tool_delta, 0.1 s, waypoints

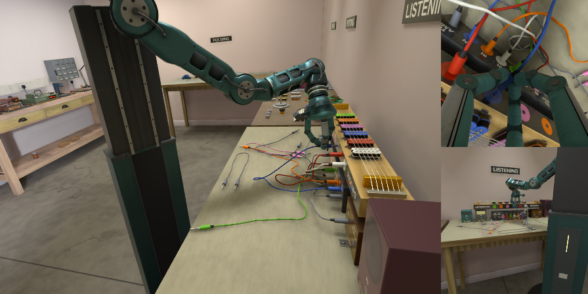R 310 349 804, 10 99 -3, 8 2 100, 7, tips 0 -18 153, 7 4 149, -8 4 150. Base. Camera 505, -4 38 92, 100 10 0

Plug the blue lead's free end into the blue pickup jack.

R491500500500500499493t500517492i491494494m511492492 B500500500
